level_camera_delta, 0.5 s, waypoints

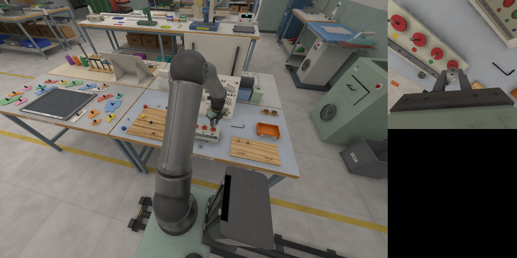R 130 632 576, 0 100 1, 86 0 52, 29. Base. Camera 735, 0 77 64, 100 0 0

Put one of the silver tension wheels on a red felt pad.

R500507501500500500494
